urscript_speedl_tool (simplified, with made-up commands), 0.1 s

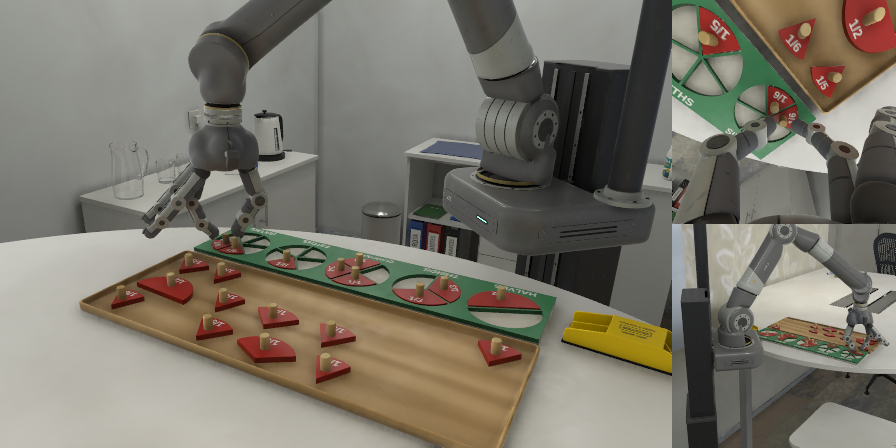R -185 343 901, -4 100 -1, -96 -4 -28, 19, tips 0 -23 176, 30 120 161, 0 20 178, -30 123 159. Base. Camera 393, 0 35 94, 100 -1 0

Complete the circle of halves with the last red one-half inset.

speedl(in_tool([0.056, 0.044, -0.062, -0.01, 0.01, -0.30]), a=5)
rq_move(223)
set_thumb([0.000, 0.000, 0.000])
set_index([0.000, 0.000, 0.000])
set_middle([0.000, 0.000, 0.000])
set_ring([0.000, 0.000, 0.000])
set_base([0.000, 0.000, 0.00])
